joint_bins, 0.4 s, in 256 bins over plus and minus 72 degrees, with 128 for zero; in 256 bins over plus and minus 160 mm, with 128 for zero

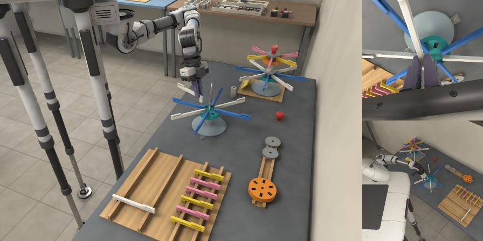R joints -27 94 81 138 94 82 130, 502 -274 949, 13 -26 -96, 89 46 0, 7. Torso joints 629. Base. Camera 187 -1162 1538, 21 76 -61, 96 -27 -1

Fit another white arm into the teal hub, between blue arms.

122 122 134 120 126 122 172 0 128 128 128 128
